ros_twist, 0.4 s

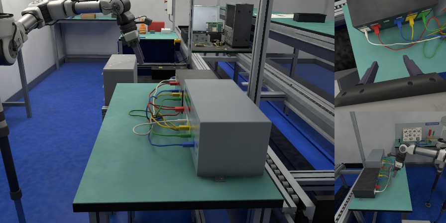R 702 228 167, 35 0 -94, -1 -100 0, 70. Base. Camera 733 -1011 428, 6 93 -37, 100 -6 2

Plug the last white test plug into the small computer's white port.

finished: true
